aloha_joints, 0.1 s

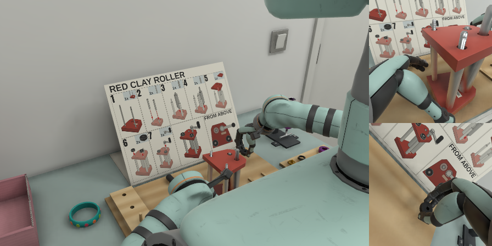R joints 32 58 -33 90 64 -65 49, 544 -355 52, 0 0 -100, 100 2 0, 19, tips 13 23 104, 18 55 105, 3 55 105. L joints 38 7 -55 92 24 -65 107, 436 -154 56, 0 -67 -74, -100 -1 0, 81, tips 13 18 99, 18 -96 100, 3 -97 102. Torso joints 322. Base. Camera -91 240 614, 76 -45 -48, -51 -86 0
[0.659, 0.124, -0.956, 1.611, 0.423, -1.138, 1.863, 1.00, 0.013, 0.018, 0.099, 0.018, -0.096, 0.100, 0.003, -0.097, 0.102, 0.567, 1.016, -0.582, 1.578, 1.110, -1.131, 0.848, 0.23, 0.013, 0.023, 0.104, 0.018, 0.055, 0.105, 0.003, 0.055, 0.105, 0.322, 0.000, 0.000, 0.000]

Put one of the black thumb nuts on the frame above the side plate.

[0.659, 0.084, -0.972, 1.535, 0.373, -1.084, 1.862, 1.00, 0.013, 0.014, 0.102, 0.018, -0.093, 0.102, 0.003, -0.093, 0.104, 0.563, 1.093, -0.566, 1.698, 1.224, -1.158, 0.783, 0.05, 0.014, 0.036, 0.101, 0.018, 0.046, 0.103, 0.004, 0.051, 0.104, 0.322, 0.000, 0.000, 0.000]
